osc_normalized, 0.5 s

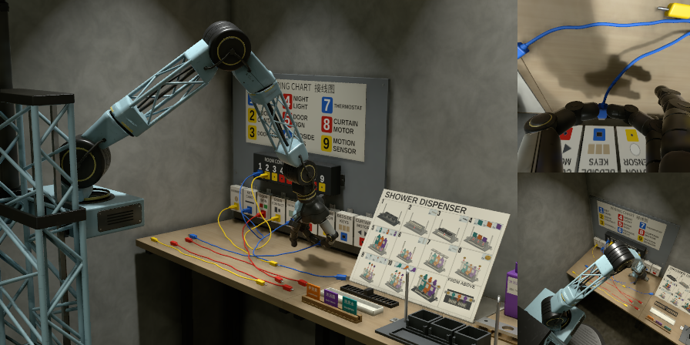R 744 -279 69, 39 1 -92, 4 100 2, 10, tips 0 -19 157, 30 95 176, 0 15 159, -30 95 176. Base. Camera -885 -1632 700, 69 70 -18, 71 -70 0

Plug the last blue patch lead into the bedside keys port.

[0.067, 0.002, -0.003, 0.000, -0.022, 0.039, 1.00, 0.000, -0.048, 0.033, 0.000, -0.037, 0.014, 0.000, 0.075, 0.059, 0.000, -0.034, 0.015, 0.000, 0.000, 0.000]
